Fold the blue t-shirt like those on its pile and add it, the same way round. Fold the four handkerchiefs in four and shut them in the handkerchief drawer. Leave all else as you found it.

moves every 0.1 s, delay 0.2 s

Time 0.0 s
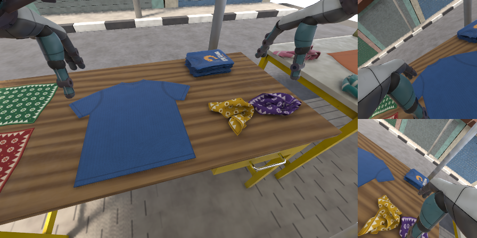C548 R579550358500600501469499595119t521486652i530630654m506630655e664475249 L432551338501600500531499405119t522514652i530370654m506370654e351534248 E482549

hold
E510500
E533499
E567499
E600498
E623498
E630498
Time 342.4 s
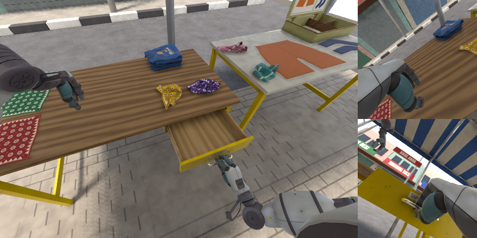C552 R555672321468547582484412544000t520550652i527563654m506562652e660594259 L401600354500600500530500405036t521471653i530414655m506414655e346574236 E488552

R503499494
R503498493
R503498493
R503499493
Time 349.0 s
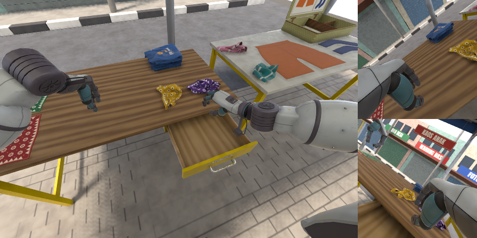C552 R540623370470586542445449566030t521533653i529583654m506583654e668557276 L417603354500600500527500404030t521467653i530417654m506417655e351581245 E488552

R486486526493495495500e486499528 L513502499e503501508
R485485525493495495500e485502527 L513502500500501500500
R482488512492500495500 L515503501
R479490498492507496500 L517503500500501500500
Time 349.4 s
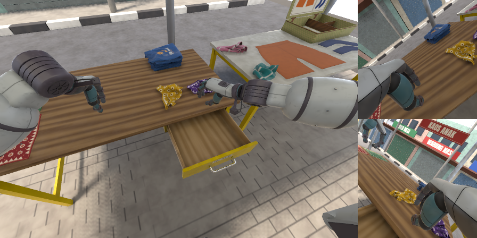C552 R535617381473591531438459567030t521533653i529583654m506583654e663556287 L423604354500600500526500403030t521467653i530417654m506417655e352582247 E488552

R478494488492512496500 L518504499500501500500
R477494486493513496500 L518502499500501500500
R477494487493513495500 L518503500500501500500
R477494488492513495500 L518504500500501500500
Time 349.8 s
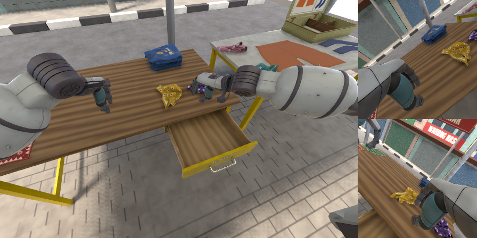C552 R527614380481596522443471577030t521533653i529583654m506583654e656559297 L430606354500600500524500403030t521467653i530417654m506417655e355584251 E488552

R477494488492513495500 L518504500500501500500
R477494487492513495500 L518503500
R477494487493513495500e468506532 L518503500500501500500
R477494487493513495500 L518504499500501500500
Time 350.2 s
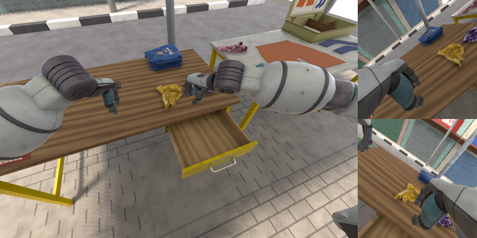C552 R518612374490599513457484589030t521533653i529583654m506583654e647564307 L437607354500600500523500403030t521467653i530417654m506417655e359587256 E488552

R477494487492513495500 L519504500
R478494488492513495500 L518504500500501500500
R485496492495509496500 L512502500
R493499496498504498500
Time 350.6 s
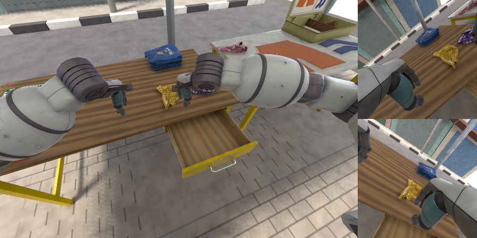C552 R509609368498600504473496596030t521533653i529583654m506583654e633567320 L445608354500600500522500402030t521467653i530417654m506417655e363590261 E488552

hold
L501500499
hold
hold
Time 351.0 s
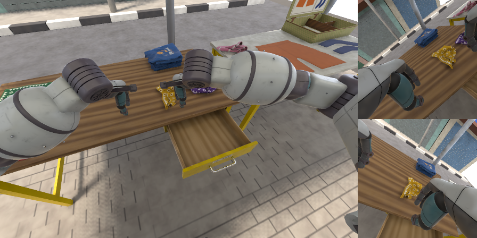C552 R506608366500600500479500598030t521533653i529583654m506583654e626568325 L447609354500600500521500402030t521467653i530417654m506417655e365592263 E488552

hold
hold
R500500500 L499500500
hold
hold
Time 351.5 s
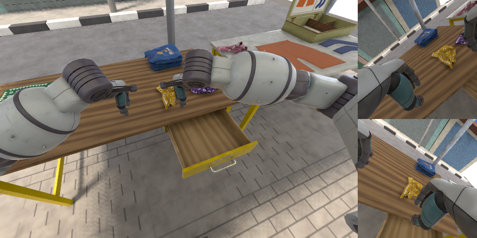C552 R506608366500600500479500598030t521533653i529583654m506583654e626568325 L447609354500600500521500402030t521467653i530417654m506417655e365592262 E488552

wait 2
B500502500
B501504501
B501506501
B502508501
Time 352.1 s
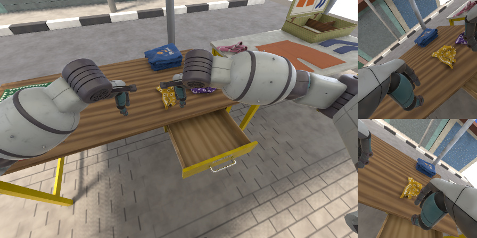C552 R506609366500600500479500598030t521533653i529583654m506583654e625568325 L447609354500600500521500402030t521467653i530417654m506417655e364592262 E488552

B502511501
B503513502
B503515502
B503517503
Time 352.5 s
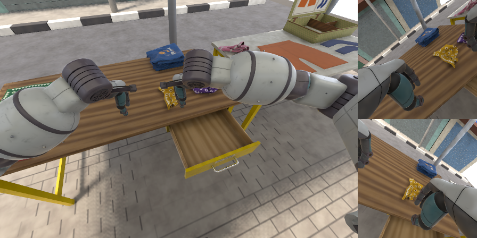C552 R506609366500600500479500598030t521533653i529583654m506583654e625568325 L447609354499600500521500402030t521467653i530417654m506417655e364592262 E488552

B504519503
L500500500 B504521503
B505524503
B505526504
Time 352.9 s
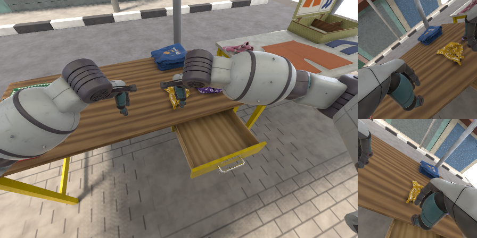C552 R506608366500600500479500598030t521533653i529583654m506583654e625568325 L447609354499600500521500402030t521467653i530417654m506417655e364592262 E488552

B505527504
B505528504
R500500500 B506530504
B506532505
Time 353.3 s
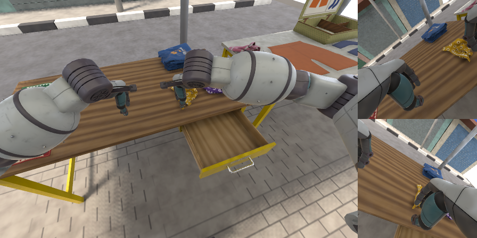C552 R506609366500600500479500598030t521533653i529583654m506583654e626568325 L447609354500600500521500402030t521467653i530417654m506417655e365592262 E488552

B507534505
B507535505
B507536505
B507537506
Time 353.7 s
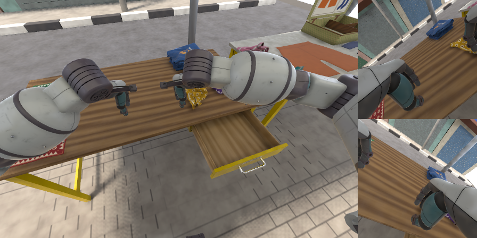C552 R506609367500600500479500598030t521533653i529583654m506583654e625568325 L447609354499600500521500402030t521467653i530417654m506417655e364592262 E488552

B507538506
B508539505
B508540505
B508541506
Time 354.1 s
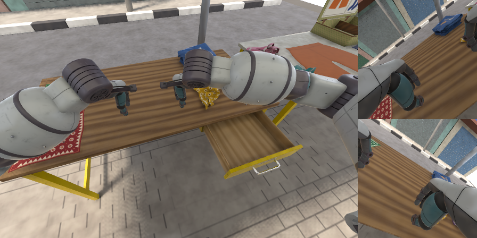C552 R506609367500600500479500598030t521533653i529583654m506583654e625568325 L447609354500600500521500402030t521467653i530417654m506417655e364592262 E488552

B508541507
B508542506
B508542506
B508542506
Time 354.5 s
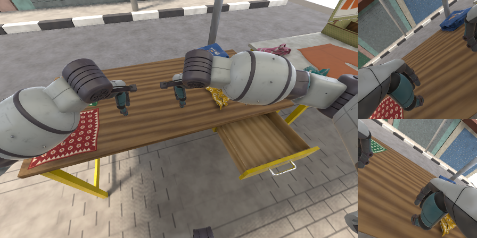C552 R506609366500600500479500598030t521533653i529583654m506583654e626568325 L447609354500600500521500402030t521467653i530417654m506417655e365592262 E488552

B508542506
B508543506
B508542506
B508542506
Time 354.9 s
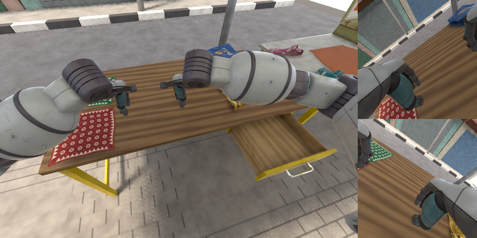C552 R506609367500600500479500598030t521533653i529583654m506583654e626568325 L447609354500600500521500402030t521467653i530417654m506417655e365592262 E488552

B508541506
B508541506
B508540506
B508539506
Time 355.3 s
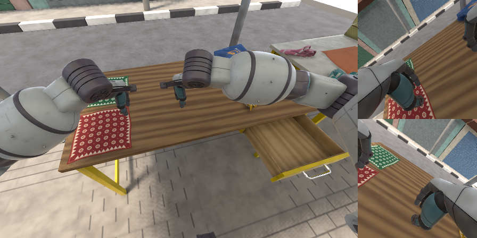C552 R506609367500600500479500598030t521533653i529583654m506583654e626568325 L447609354500600500521500402030t521467653i530417654m506417655e365592262 E488552

B507538506
B507538505
B507537505
B507535505
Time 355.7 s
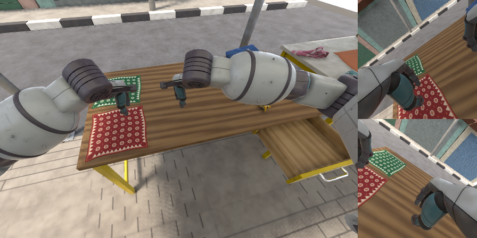C552 R506609366500600500479500598030t521533653i529583654m506583654e626568325 L447609354500600500521500402030t521467653i530417654m506417655e365592262 E488552

B506533505
B506532505
B506530504
B506529504
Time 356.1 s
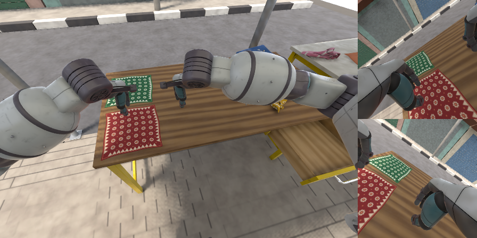C552 R506609366500600500479500598030t521533653i529583654m506583654e626568325 L447609354500600500521500402030t521467653i530417654m506417655e365592262 E488552

B505527504
B505526504
B505524503
B504522503
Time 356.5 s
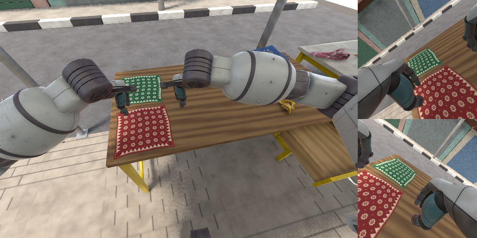C552 R506609366500600500479500598030t521533653i529583654m506583654e626568325 L447609354500600500521500402030t521467653i530417654m506417655e365592262 E488552

B504519503
B503517503
B503515502
B503513502
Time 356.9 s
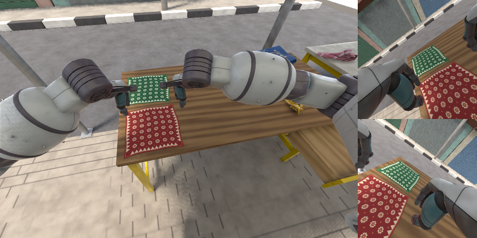C552 R506609367500600500479500598030t521533653i529583654m506583654e626568325 L447609354500600500521500402030t521467653i530417654m506417655e365592262 E488552

B502511502
B502509501
B501506501
B501504500
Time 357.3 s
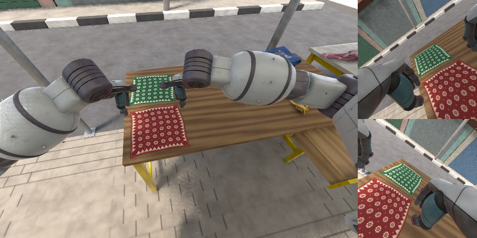C552 R506609367500600500479500598030t521533653i529583654m506583654e626568325 L447609354500600500521500402030t521467653i530417654m506417655e365592262 E488552

hold
hold
hold
E501499
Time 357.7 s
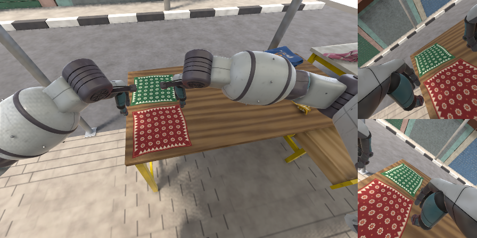C552 R506609367500600500479500598030t521533653i529583654m506583654e626568325 L447609354500600500521500402030t521467653i530417654m506417655e365592262 E488552

E514495
E534488
E550483
E547485
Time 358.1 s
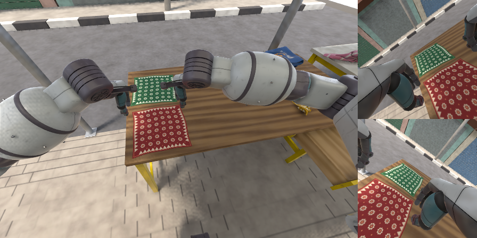C551 R507609366500600500480500598030t521533653i529583654m506583654e626568324 L448609354500600500520500402030t521467653i530417654m506417655e365592264 E489552

hold
hold
hold
hold
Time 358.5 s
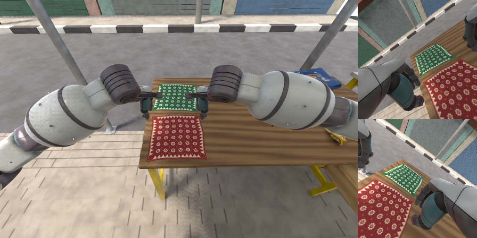C548 R531610363500600500498500600030t521533653i529583654m506583654e641569299 L471610362500600500502500400030t521467653i530417654m506417655e373593288 E499548

hold
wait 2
R501513499t500499500i500501500m500501500 L502513499t500501500i500499500m500499500
R501526497 L505527497
R502533496 L506535496
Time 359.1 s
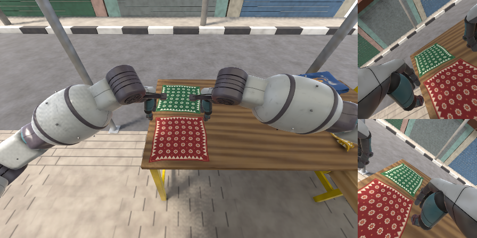C548 R534610362500600500499500600030t521533653i529583654m506583654e642569297 L473610362500600500500500400030t521467653i530417654m506417655e374593290 E500548

R501531497 L506532497
R501532496e502511493 L506532497
R501532496e501510493 L506533496e500511490
R502531496e501511492 L505533497
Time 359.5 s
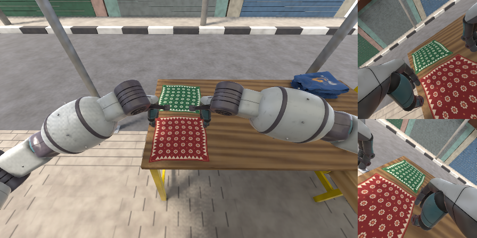C548 R534621361500600500499500600032t521532653i529584654m506584654e642575294 L475622361499600500501500400032t521468653i530416654m506416655e374598286 E500548

R501530496e500512492 L505531497
R501525497e500511494 L504526498500501499500
R500517500e500507497 L501517499
R500514500 L499513500
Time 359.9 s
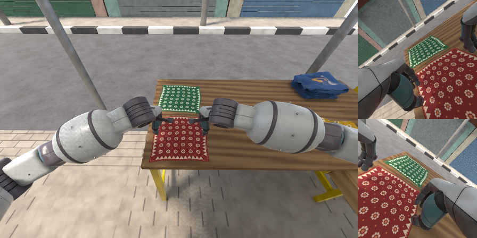C548 R535635359501600500499500600032t521532653i529584654m506584654e643580291 L478636360499600499501499400032t521468653i530416654m506416655e376603283 E500548

R500513500 L499513500
R500513499 L500513500
R500512499 L501512500
R500508500 L500507500
